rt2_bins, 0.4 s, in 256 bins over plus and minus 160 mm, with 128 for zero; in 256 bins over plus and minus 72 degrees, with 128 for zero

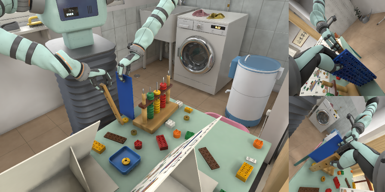R 427 -73 919, 9 25 -97, -12 96 23, 7, tips 13 27 105, 20 46 104, 5 46 104. L 417 20 926, 5 -23 -97, -28 93 -23, 2, tips 12 -30 105, 20 -44 104, 5 -46 105. Base. Camera 1062 -329 1320, -68 48 -55, 59 81 -3

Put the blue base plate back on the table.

0 128 127 141 125 127 128 255 128 129 127 128 128 128 128 128 128 128 130 141 131 129 128 255 128 128 128 128 128 128 128 128 128 128 128 128
